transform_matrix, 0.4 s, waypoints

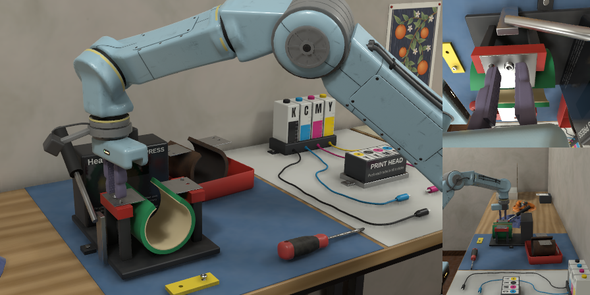R 479 459 131, 0 0 -100, 98 18 0, 18. Camera -409 760 497, 83 -47 -31, -49 -87 0
matrix: -0.185 0.983 -0.001 0.479 0.983 0.185 0.000 0.459 0.000 -0.001 -1.000 0.131; gripper: 0.018

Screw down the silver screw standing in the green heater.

matrix: -0.895 0.446 0.000 0.474 0.446 0.895 0.001 0.465 0.000 0.001 -1.000 0.131
